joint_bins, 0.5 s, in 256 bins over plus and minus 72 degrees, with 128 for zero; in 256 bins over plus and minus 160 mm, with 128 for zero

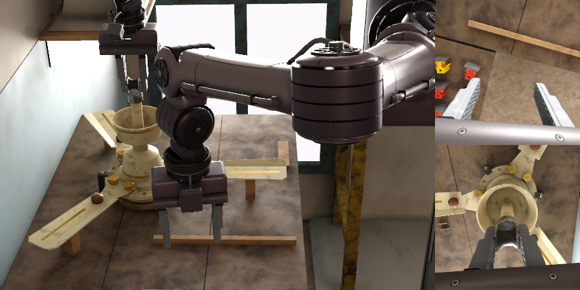R joints 122 15 -125 83 -68 34 -115, 544 -93 258, 0 0 -100, 100 0 0, 27. L joints 119 61 -124 120 -76 7 -114, 402 275 173, 0 0 -100, -98 -18 0, 67. Torso joints 754. Base. Camera 290 1168 861, 6 -86 -50, -100 -6 -3

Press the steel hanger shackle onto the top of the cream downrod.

129 128 128 128 127 129 128 38 128 128 128 128 128 128 128 156 128 128 128 128
